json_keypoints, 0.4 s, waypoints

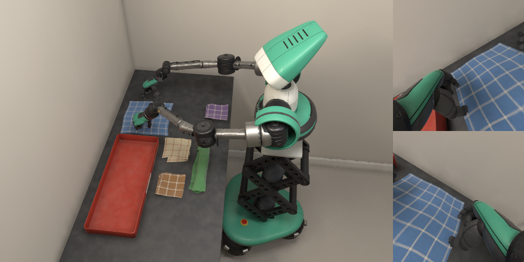R 733 -188 893, -3 17 -98, 99 11 -1, 33, tips 15 14 124, 15 80 126, 6 44 74, -10 40 66, -21 39 59. L 703 33 894, 0 -17 -99, -99 -11 2, 33, tips 14 -14 125, 15 -80 126, 6 -43 75, -10 -41 66, -22 -39 59. Base. Camera 150 1209 2229, 15 -66 -74, -98 -21 0
{"right": {"points": [737.3, -208.3, 1011.6, 707.1, -190.6, 893.8, 759.6, -184.6, 893.1], "thumb": [15.1, 13.8, 124.1], "index": [15.0, 79.7, 125.5], "middle": [6.4, 43.5, 74.4], "ring": [-10.0, 40.1, 66.3], "little": [-21.1, 39.0, 59.4]}, "left": {"points": [702.8, 53.2, 1012.6, 676.8, 30.0, 894.8, 729.1, 35.7, 893.9], "thumb": [14.5, -13.8, 124.7], "index": [15.0, -79.7, 125.6], "middle": [6.5, -43.2, 74.5], "ring": [-10.1, -40.6, 66.4], "little": [-21.7, -39.1, 59.3]}, "base": [0.0, 0.0, 0.000]}

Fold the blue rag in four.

{"right": {"points": [736.2, -211.0, 985.1, 706.2, -193.3, 867.3, 758.7, -187.2, 866.7], "thumb": [15.1, 13.5, 124.1], "index": [15.0, 79.9, 125.5], "middle": [6.4, 43.7, 73.7], "ring": [-10.0, 40.4, 66.2], "little": [-21.2, 39.4, 59.1]}, "left": {"points": [701.7, 52.3, 986.0, 675.7, 29.3, 868.1, 728.3, 35.1, 867.2], "thumb": [14.6, -13.9, 124.7], "index": [15.0, -79.8, 125.6], "middle": [6.5, -43.2, 74.6], "ring": [-10.0, -40.2, 65.8], "little": [-21.4, -39.2, 58.6]}, "base": [0.0, 0.1, 0.000]}
